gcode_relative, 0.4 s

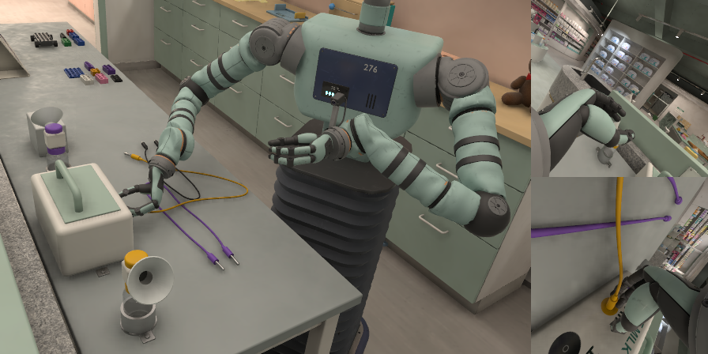R 456 -374 48, 73 -57 -38, 48 82 -31, 21, tips -4 10 101, 18 49 106, 4 38 100. L 445 -33 314, 45 -89 -8, -89 -44 -6, 26, tips 13 -20 104, 18 -58 105, 3 -59 105. Base. Camera 1175 250 708, -80 -32 -51, -43 90 11

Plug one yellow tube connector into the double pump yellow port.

T1 G91 G1 X0.5 Y0.4 Z-0.2 A0.0 B0.0 C0.0 S21.0
T1 M100 (index) -0.7 -4.5 -1.6
T1 M100 (middle) 4.2 3.8 -1.1
T2 G91 G1 X0.6 Y0.5 Z-0.4 A0.0 B0.0 C0.0 S26.0
M100 (base) -0.4 0.1 0.0
